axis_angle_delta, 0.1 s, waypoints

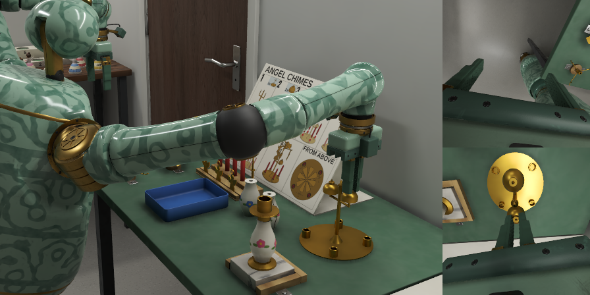R 589 -468 143, 0 -1 -100, 99 11 0, 11. L 390 366 202, 0 0 -100, 0 -100 0, 110. Base. Camera -239 -1266 636, 51 79 -35, 84 -54 1

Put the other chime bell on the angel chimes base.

right position: 0.1 0.0 -0.7; rotation: 0.59 0.72 -0.36 0.2; gripper: 0.0
left position: 0.0 0.0 0.0
base: 0.0 0.0 0.0
